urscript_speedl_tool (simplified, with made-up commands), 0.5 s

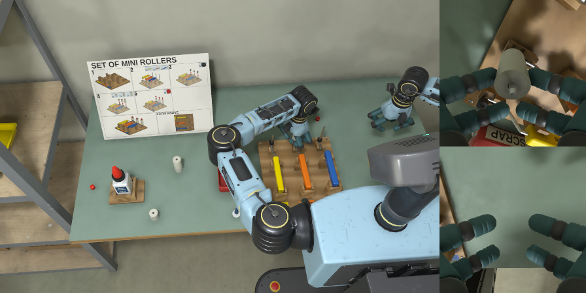R 533 1005 717, 0 100 0, 100 0 7, 28, tips 19 -22 109, 19 22 109, -19 22 109, -19 -22 109. L 235 1087 725, 0 100 0, 56 0 -83, 22, tips 19 19 108, 19 -19 109, -19 -11 104, -19 11 104. Base. Camera 1992, -2 84 54, 100 2 0

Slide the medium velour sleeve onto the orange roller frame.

right: speedl(in_tool([0.000, 0.000, 0.000, 0.00, 0.00, 0.00]), a=5)
right: rq_move(191)
right: set_thumb([0.000, 0.000, 0.000])
right: set_index([0.000, 0.000, 0.000])
right: set_middle([0.000, 0.000, 0.000])
right: set_ring([0.000, 0.000, 0.000])
left: speedl(in_tool([0.000, -0.001, -0.002, 0.00, 0.00, 0.00]), a=5)
left: rq_move(183)
left: set_thumb([0.000, 0.022, 0.009])
left: set_index([0.000, -0.029, 0.013])
left: set_middle([0.000, -0.016, 0.005])
left: set_ring([0.000, 0.016, 0.004])
set_base([0.000, 0.000, 0.000])
